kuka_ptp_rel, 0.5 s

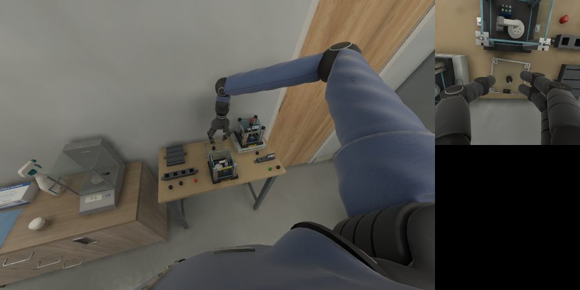R joints 95 37 -114 97 -65 4 60, 783 -197 160, -1 8 -100, -1 100 8, 48, tips 0 -36 177, 15 34 178, -15 34 178. Torso joints 894. Base. Head -14 48. Camera 135 -26 858, 64 -16 -75, -25 -97 0

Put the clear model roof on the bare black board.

PTP_REL {A1 -4.85, A2 -6.24, A3 -1.62, A4 -11.56, A5 3.01, A6 0.77, A7 -4.47}
GRIP(48.0)
SET_torso({t1 1.1})
